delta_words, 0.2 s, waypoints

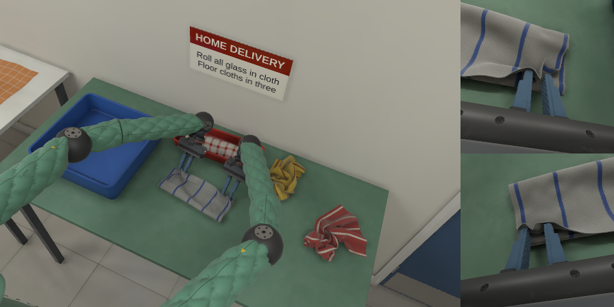R 89 1256 810, -36 71 -61, -86 0 51, 21. L -94 1256 919, -35 71 -61, -86 1 50, 15. Camera 2140, 6 78 63, 100 -8 0

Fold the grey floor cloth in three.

R right 7 near 2 tipaway 0 open 13 L left 5 away 4 tipaway 0 open 19
